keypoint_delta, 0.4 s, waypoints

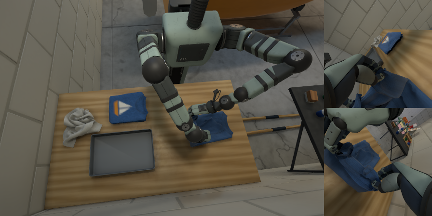R 217 815 147, -14 99 -2, 98 14 14, 2, tips 14 35 103, 18 50 105, 4 50 105, -10 46 102. L 190 815 280, -19 98 -1, 98 19 8, 5, tips 13 -33 103, 17 -50 105, 3 -50 105, -10 -46 102. Base. Camera 982, 3 94 35, 100 -3 0

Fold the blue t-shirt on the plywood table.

R526498505500500500491499499t500511496i500491497m500497499r500500500 L524498504494498501503500501t502487495i500509497m500504499r500501500
